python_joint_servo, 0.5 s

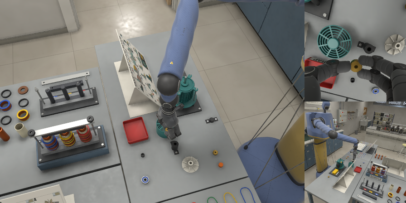R joints 86 28 -108 90 -69 -3 45, 789 -127 131, -2 2 -100, -28 96 2, 12, tips 0 -19 158, 15 15 160, -15 15 160. Torso joints 886. Base. Camera 1033 484 1357, -15 -54 -83, -96 27 0
arm.servo_j([1.501, 0.495, -1.893, 1.573, -1.206, -0.044, 0.791])
arm.gripper.move(0.012)
arm.move_thumb(0.000, -0.019, 0.158)
arm.move_index(0.015, 0.015, 0.160)
arm.move_middle(-0.015, 0.015, 0.160)
torso.move(0.886)
base.move(0.000, 0.000, 0.000)

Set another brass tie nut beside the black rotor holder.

arm.servo_j([1.376, 0.323, -1.871, 1.297, -1.160, -0.070, 0.955])
arm.gripper.move(0.000)
arm.move_thumb(0.000, -0.016, 0.157)
arm.move_index(0.015, 0.012, 0.158)
arm.move_middle(-0.015, 0.011, 0.158)
torso.move(0.888)
